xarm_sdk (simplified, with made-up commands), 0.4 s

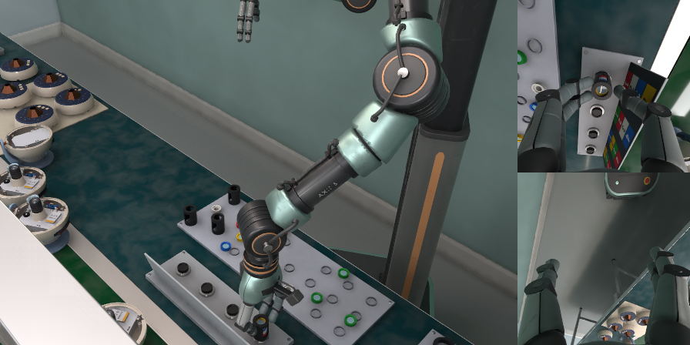R 433 -237 266, 0 0 -100, 0 100 0, 126, tips 0 -75 146, 12 74 147, -12 74 147. L 204 602 55, 0 0 -100, 43 90 0, 29, tips 0 23 145, 12 -23 146, -12 -23 147. Base. Camera 61 1229 893, 18 -77 -61, -97 -23 1
right.set_servo_cartesian([432.6, -236.6, 265.7, -179.9, -0.1, -180.0])
right.set_gripper_position(850)
right.move_thumb(0.0, -74.9, 145.6)
right.move_index(11.5, 73.6, 146.7)
right.move_middle(-11.5, 73.6, 146.7)
left.set_servo_cartesian([203.7, 601.6, 55.3, -179.9, 0.3, 154.6])
left.set_gripper_position(194)
left.move_thumb(0.0, 22.9, 145.1)
left.move_index(11.5, -22.6, 146.5)
left.move_middle(-11.5, -23.2, 146.6)
base.move(0.0, 0.0, 0.0)

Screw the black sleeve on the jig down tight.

right.set_servo_cartesian([432.6, -236.7, 265.7, -179.9, 0.0, -180.0])
left.set_servo_cartesian([201.7, 600.1, 55.8, -180.0, 0.1, 208.0])
left.set_gripper_position(218)
left.move_thumb(0.0, 24.8, 145.1)
left.move_index(11.5, -24.7, 146.4)
left.move_middle(-11.5, -24.8, 146.7)
